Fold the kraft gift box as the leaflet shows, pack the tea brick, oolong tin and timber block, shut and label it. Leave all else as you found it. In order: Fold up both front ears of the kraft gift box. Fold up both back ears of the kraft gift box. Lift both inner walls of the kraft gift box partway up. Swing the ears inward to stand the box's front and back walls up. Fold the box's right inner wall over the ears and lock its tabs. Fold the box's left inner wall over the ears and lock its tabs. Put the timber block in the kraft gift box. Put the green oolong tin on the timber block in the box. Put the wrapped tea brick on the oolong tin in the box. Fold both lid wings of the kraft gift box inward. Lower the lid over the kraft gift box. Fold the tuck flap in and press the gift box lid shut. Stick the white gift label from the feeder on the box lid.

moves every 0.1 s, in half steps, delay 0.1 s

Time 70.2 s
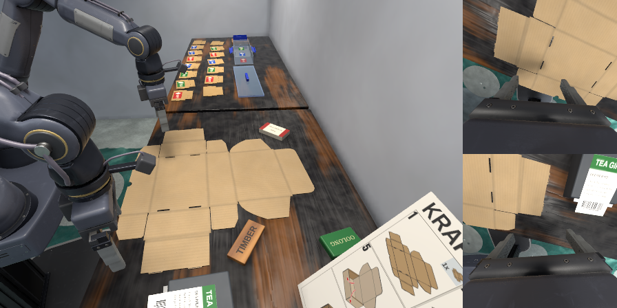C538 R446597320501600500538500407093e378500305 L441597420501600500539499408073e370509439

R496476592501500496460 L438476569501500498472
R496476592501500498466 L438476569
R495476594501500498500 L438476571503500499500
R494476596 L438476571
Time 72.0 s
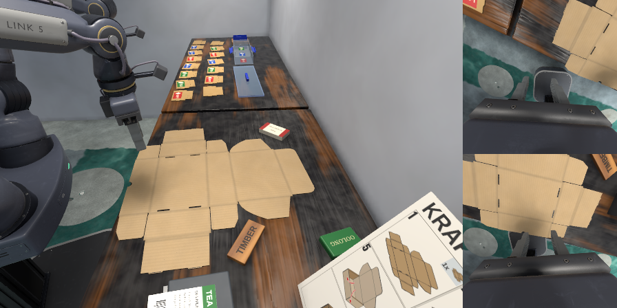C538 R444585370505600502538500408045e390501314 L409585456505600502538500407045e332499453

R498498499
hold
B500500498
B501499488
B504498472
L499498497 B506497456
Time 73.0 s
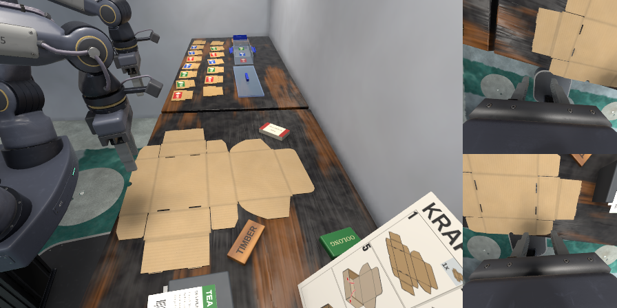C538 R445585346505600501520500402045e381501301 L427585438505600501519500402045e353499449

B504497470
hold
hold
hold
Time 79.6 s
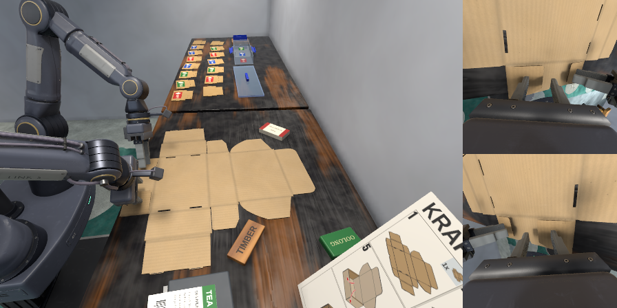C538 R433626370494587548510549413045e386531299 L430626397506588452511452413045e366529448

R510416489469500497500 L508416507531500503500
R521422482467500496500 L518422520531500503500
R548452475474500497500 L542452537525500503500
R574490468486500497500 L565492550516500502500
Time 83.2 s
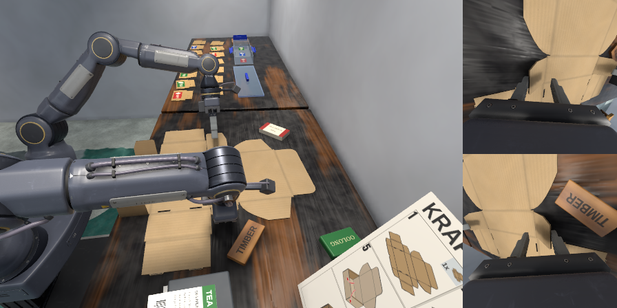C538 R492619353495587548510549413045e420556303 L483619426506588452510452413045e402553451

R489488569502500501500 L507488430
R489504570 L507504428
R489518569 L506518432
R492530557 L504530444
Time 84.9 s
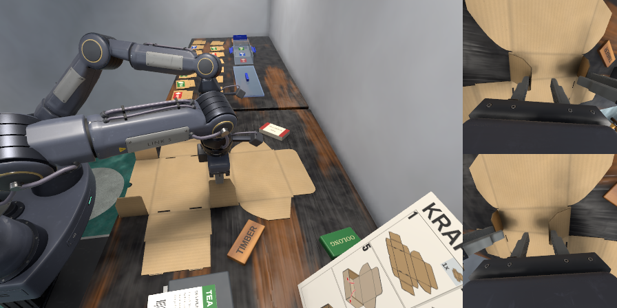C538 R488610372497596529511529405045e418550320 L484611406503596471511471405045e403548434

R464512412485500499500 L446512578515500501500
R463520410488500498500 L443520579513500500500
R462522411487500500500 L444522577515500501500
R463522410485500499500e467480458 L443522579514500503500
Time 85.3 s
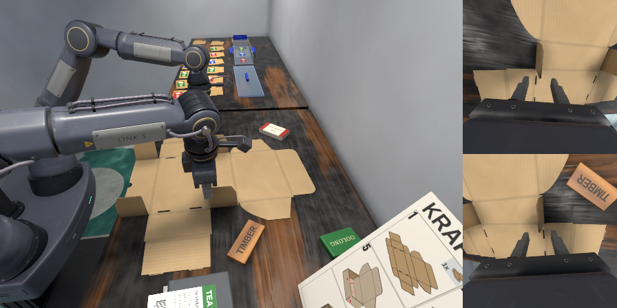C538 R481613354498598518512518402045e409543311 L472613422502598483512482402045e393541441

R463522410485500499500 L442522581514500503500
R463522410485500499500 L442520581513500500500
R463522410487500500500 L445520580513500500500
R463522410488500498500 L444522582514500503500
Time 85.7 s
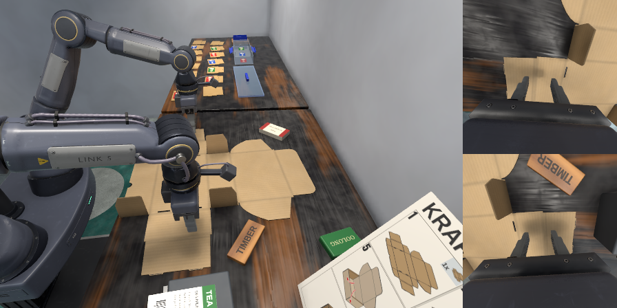C538 R473618334499600507512507401045e401538302 L460618440501600493512492401045e383536446

R471536429488500498500 L454538562512500502500
R479562454492500499500 L468562541508500501500
R488562476499500502500 L484560520500500500500
R495534496508500501500 L495534502492500499500
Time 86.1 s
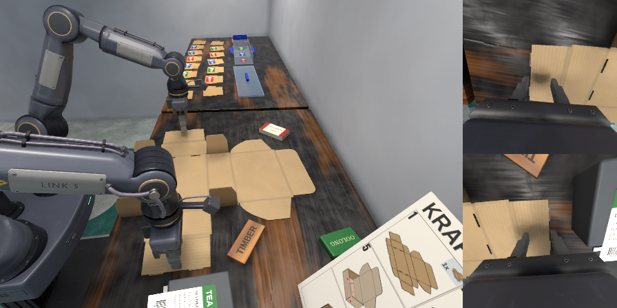C538 R467629320500600501512501401045e399538299 L452629452500600499512499401045e382536449

R497508509513500500500 L498510489488500498500
R495498519513500500500 L501500479485500499500
R497496518510500502500 L501496481489500500500
R498494512 L500496487
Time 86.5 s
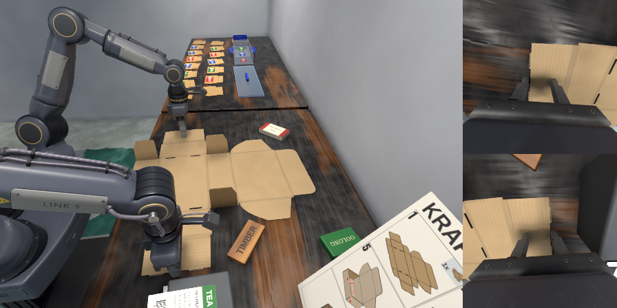C538 R467631322499600509512509401046e399539298 L452631450501600491512491401046e382537451

R497482514 L500484487
R497464520 L500464487
R494450532 L501450481
R493440548 L503442469496502499500
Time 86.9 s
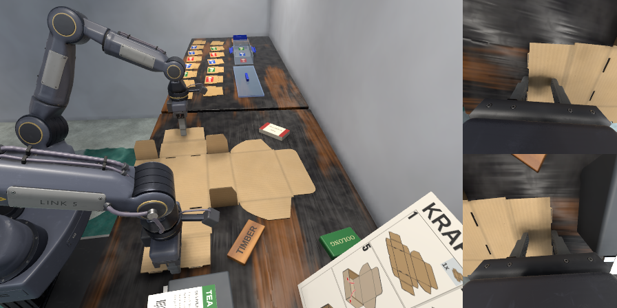C538 R467626323499600509511509401047e397537298 L452626450501600491512491401047e379535450

R492446563 L503444456
R490456573 L505454446
R494480540 L501476479
R502508477 L496502535
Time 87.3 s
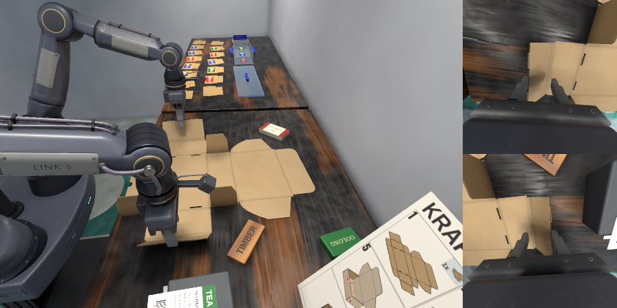C538 R466614333499600508511508401046e395535301 L453615443501600491511491401046e377534448

R505514453 L494508551
R500502470 L493500530
hold
R498498499
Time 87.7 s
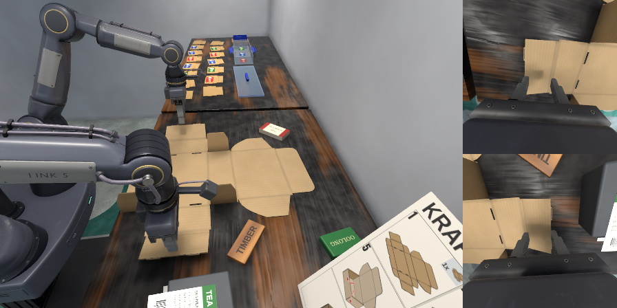C538 R467616327499599510512510401045e395536299 L452616450501599490511489401045e377534450

hold
hold
R497528484488502498500 L503528520513502500500
R496556471480504497500 L505556538521504501500
R498566482492502499500 L503566527508502501500
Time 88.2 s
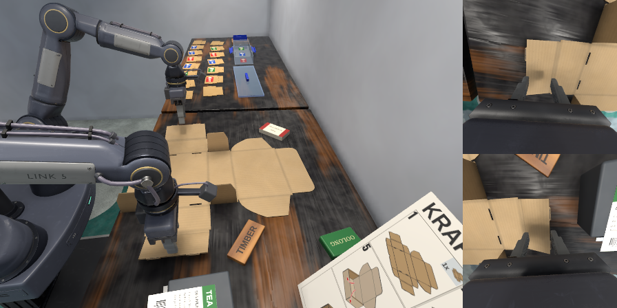C538 R466620324500600505511505401045e396536300 L452621453501600495510495401045e379535450

R497558497510500502500 L500558506490500498500
R496534511525500503500 L500534489475500497500
R495502519533500502500 L501502481467500496500
R497470520535500502500 L499470480465500496500
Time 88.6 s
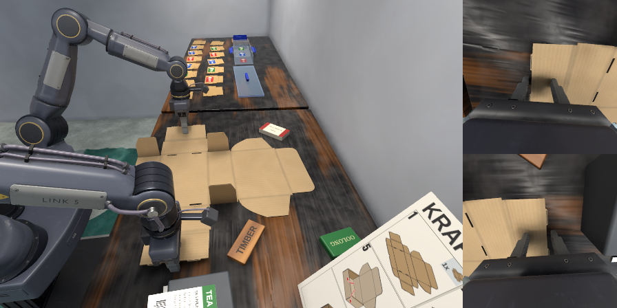C538 R466630325498599515510515402045e398539296 L453631454501599485510485402045e382538454

R497448518533500504500 L501448481467500496500
R497442526531500503500 L502442473469500497500
R496448535525500503500 L502448465475500497500
R494470538500500500500 L502470460500500500500
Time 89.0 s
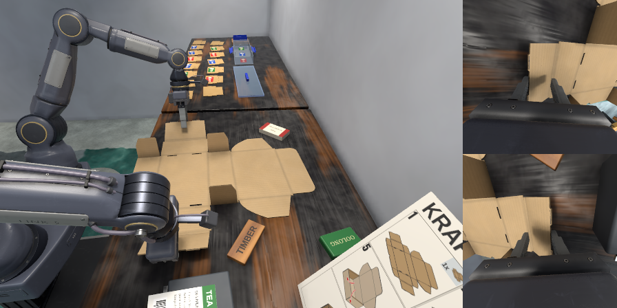C538 R466620330496593538509538408045e395539293 L454620449504593463509462408045e378538458

R494490538475500497460 L501490462525500503460
R496498528463500495460 L500498470535500504460
R495500519461500496460 L501500479539500504460
R495500513461500496460 L500500487540500502461
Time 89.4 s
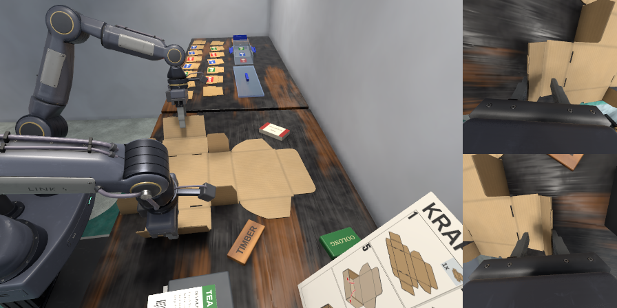C538 R465617336498598521510521403033e396536300 L454618442502598479510478403031e379535450

R498500510463500495500 L500500489537500503500
R500500506477500498500 L500500494525500503500
R499500502492500499500
hold
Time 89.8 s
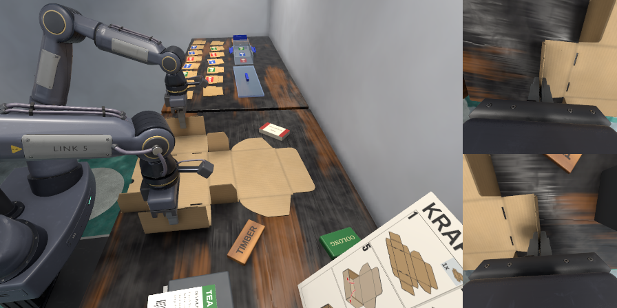C538 R465618338500600500510500401003e397535306 L454618440500600500510500401002e380534445

hold
R498498499
hold
hold
R497464509 L497464490
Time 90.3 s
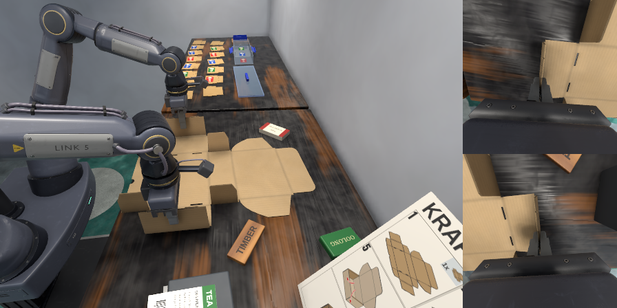C538 R465618338500600501510501401002e397535305 L454618440500600500510500401002e380534445

R496432522 L499430478
R494424540 L502424460
R492434555500500500500 L504436444
R491450569 L505450429
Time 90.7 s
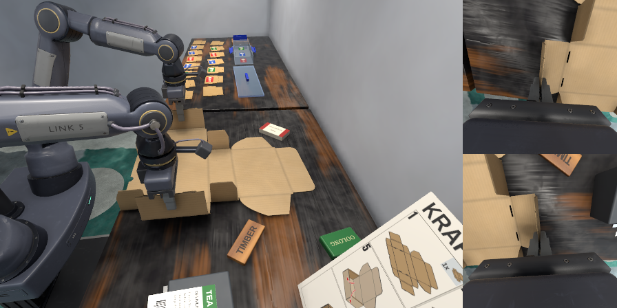C538 R464605344500600500510500400002e396534309 L455605434500600501510501401002e378532442

R491464576 L507464424
R492480563e520506522 L505480436
R494492540503500499511 L503492458498502499511
R500502496 L497502501
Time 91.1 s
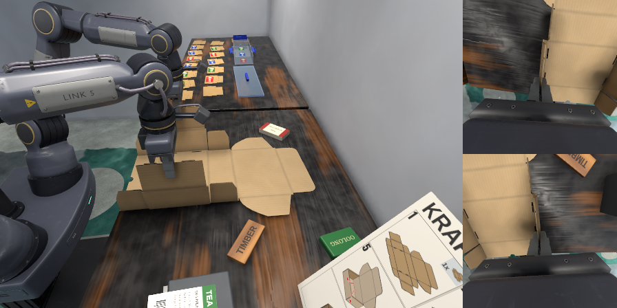C538 R462599358500600499510499400002e399534314 L456599420499600501510501401002e381532437

R503510456502500501533 L493510542498500499533
R506524432 L491524569
R506528426501500498500 L491528576
R503490446503500486500 L498484552499500504500
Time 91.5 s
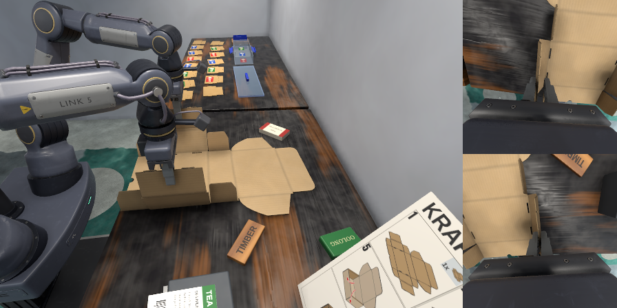C538 R464602348500600500510500400019e396534308 L455603430500600500510500401030e378532442

R496448475503500474500 L511438521497500508505
R482446497506500468500 L539454487497500509500
R467470513506500468505 L568500466497500509500
R453498523503502469500 L580532457497500509500
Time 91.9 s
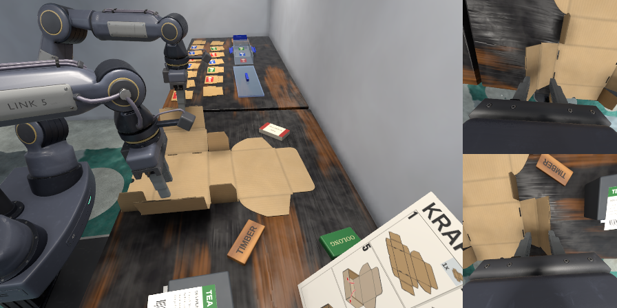C538 R462595344519598503510501401040e381529302 L461595432494600498510498401040e389538439

R438516530504502467500 L579548459497500508500
R434530529506500468500 L574552461497500508500
R433534526505500470500 L567550463497500508500
R431538524505500470500 L543532477
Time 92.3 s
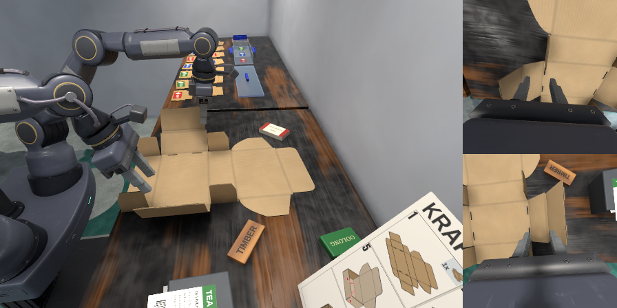C538 R449599350542590506510502400040e365527297 L478605424487599495510497401040e410556431

R430540523506500468500 L514512492
R430538521505500470500
R437536521504500472500
R463524514504500482500 L500500500
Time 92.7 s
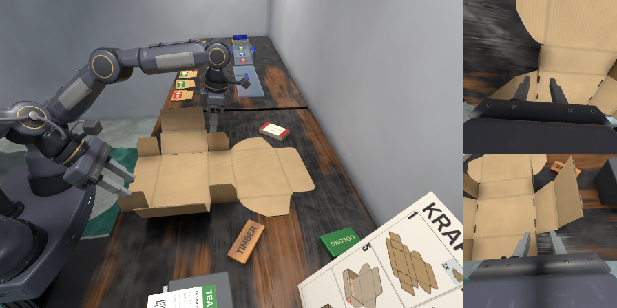C538 R434608355563578509510503401040e356527293 L482608422486599495510496401040e412558429

hold
hold
R498498499
R500500500 L497500501
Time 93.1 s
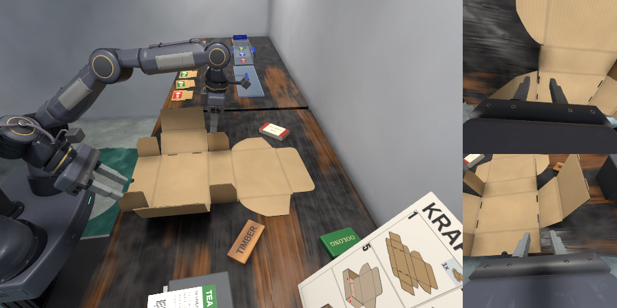C538 R432610356566574510511504401040e356527293 L482608422487599495510496401040e412559429

R510512502 L496514500
R521524506 L496530500
R528528506 L495538502
R526526505 L495536502
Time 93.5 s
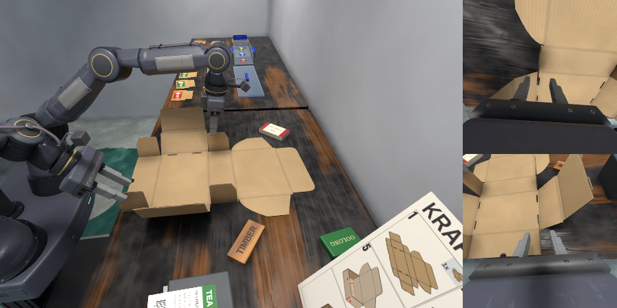C538 R435614357566574510510504401040e363527296 L482613422487599495510496401040e411557431

R514516503 L496520500
hold
hold
R497498501500500500460 L498498499500500500460
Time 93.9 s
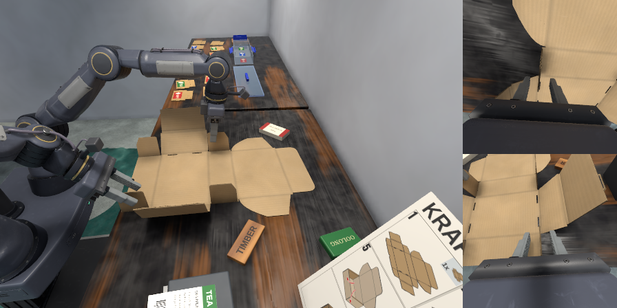C538 R438617357566574510510504401040e366526298 L481617422487599495510496401040e411557431

hold
hold
R498498499
hold
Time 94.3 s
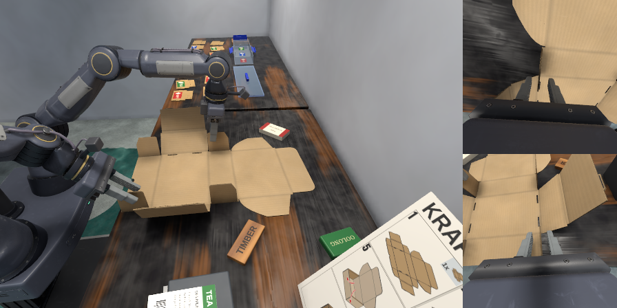C538 R438616357566574510510504401015e366526298 L482617422487599495510496401019e411557431

hold
hold
hold
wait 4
R506498502495500513500 L492498497504500489500
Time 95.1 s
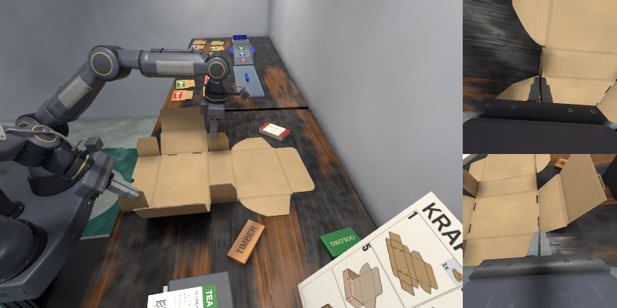C538 R438616357566574510510504401002e366526298 L481617422487599495510496401002e411557431

R514496503491500524500 L486496497507500475500
R516496504489500530500 L482498496509500471500
R518496504491500531500 L482498496508500473500
R518498504491500529500 L482498496508500473500
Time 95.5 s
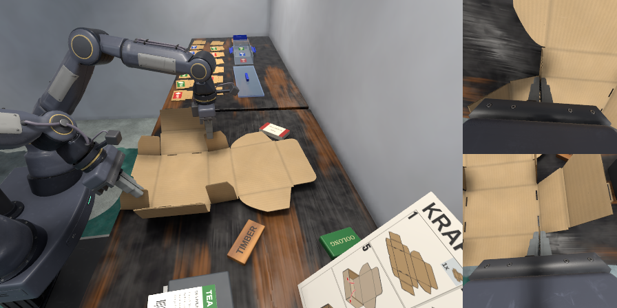C538 R441616358548587504511499401002e372527300 L479616421506600501511501401002e399544433

R517498506491500531500 L482500496509500471500
R517500506491498531500 L482500496508500473500
R517500506491498531500 L481502495508500473500
R515502506491498529500 L481502495508500473500
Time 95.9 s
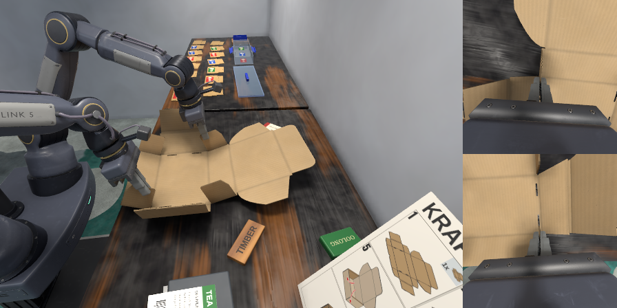C538 R445616359526597498513494401002e384529305 L476616420528596508513505401002e387535433

R515504506493498530500 L481504495507500475500
R517504506493498530500 L479510494506498485500
R517504506491496529500 L475518493505496493500
R517506506491496529500 L471524491504492501500
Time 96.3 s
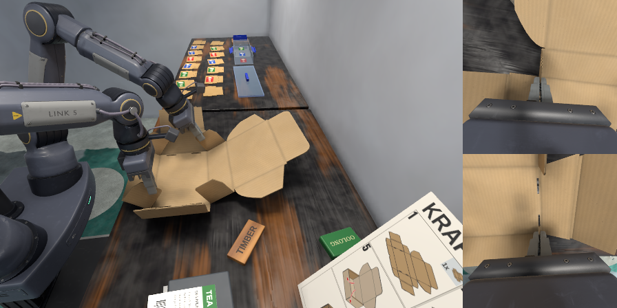C538 R448617360503600492518492402002e396533311 L473617419544589514517508402002e379530430

R517508506494498528500 L465532491502490507500
R521516508496496522500 L465538491499488508500
R524526509497490514500 L467540492497488508500
R532536512502486505500 L471542491493488506500
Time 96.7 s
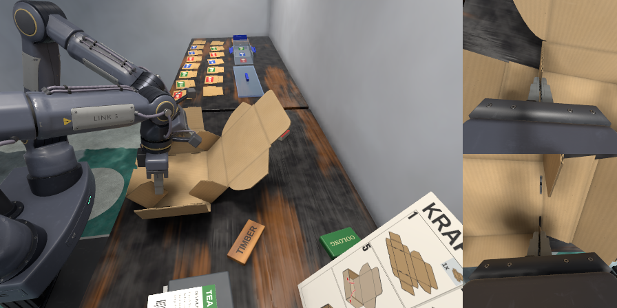C538 R452619362484598487525491404003e408540317 L467620417543588519525509404003e377529427

R532546512508486501500 L476544491491488507500
R526552512513488499500 L484544492490488505500
R518552509515492499500 L488544493488490504500
R509538503513496499500 L491544497488496504500
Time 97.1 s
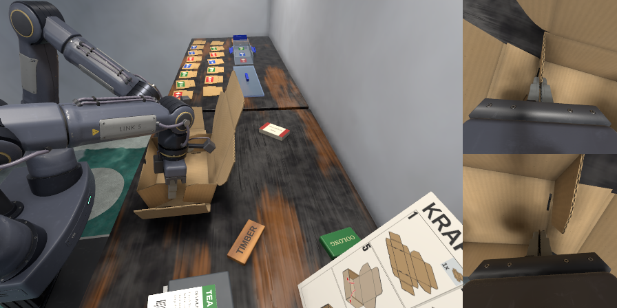C538 R458626364482598491534497406003e414546318 L462627416541589519534504406003e377529425

R502522501508500496519 L494542498490500503500
L497530501494500504500
hold
R496510499 L499520504
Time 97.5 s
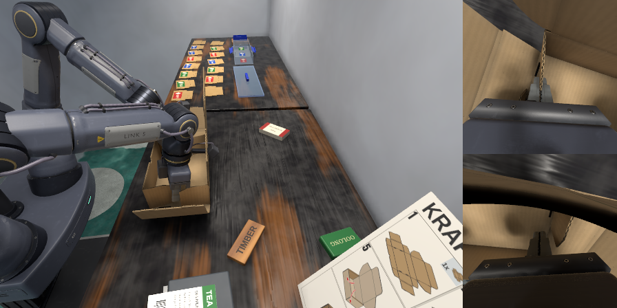C538 R459628364483598493534499406002e415546318 L462630415540590515533500406002e379530426

hold
hold
R499496502
R499488502
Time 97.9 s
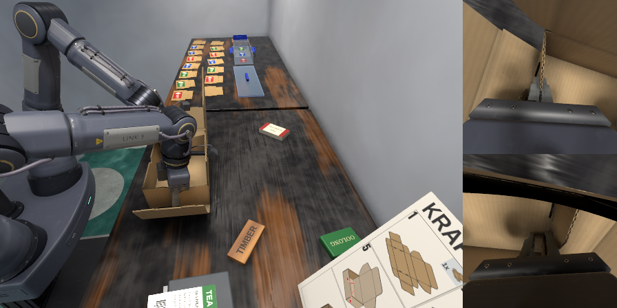C538 R459629364484598494534500406022e414546317 L462630415540591515533500406002e379530426

R499482502
R498486499
R498494499
hold
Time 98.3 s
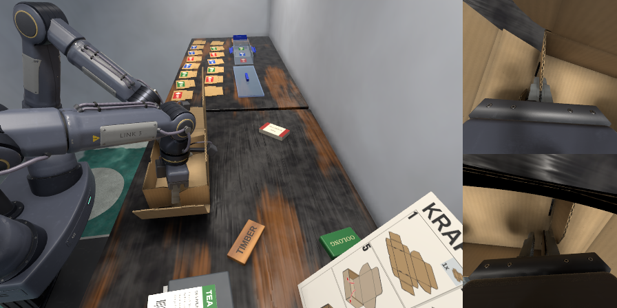C538 R458627364484599494534500406022e413545317 L462630415540591515533500406002e379530426

R499498502
R500492500503500499500
R500456496510506495500e479486471
R502418488521512491500
R512404473526516488500
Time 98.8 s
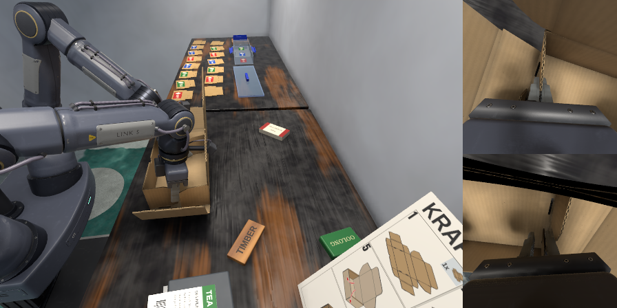C538 R459620363486599500531504405022e409542311 L461630415539591514533501406002e379530426

R522410463528516487500
R534424453526514486500
R541434441526514488487
R538450427526516488500
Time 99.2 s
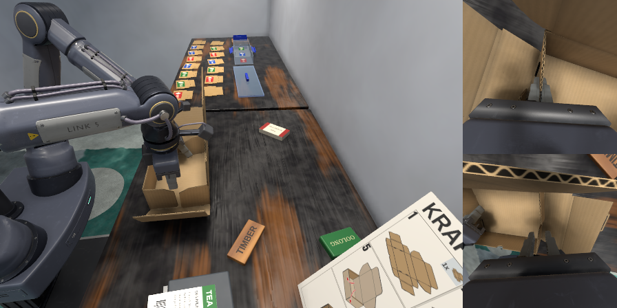C538 R465602354497598521521521405022e399537300 L461630415539591514533500406002e379530426

R529468417526516488500
R519492409526516486500
R512516411526514486500
R506542419524514488500
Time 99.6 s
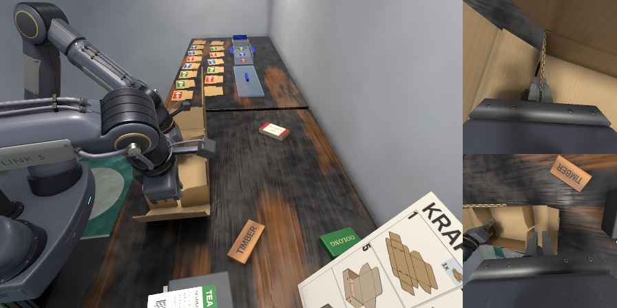C538 R471597335510591540513539409008e389536290 L461630415539591514533500406002e379530426

R504562431523514489500
R502578460515508495500
R502586490503504497540
R497576531498500499540
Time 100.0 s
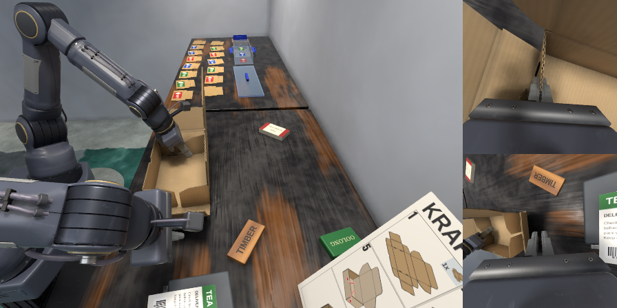C538 R472612323519584551509550414008e388538284 L461630415539591514533500406002e379530426

R492548561500500500540
R491514569500500500537
R492484563
R493466553500504496500
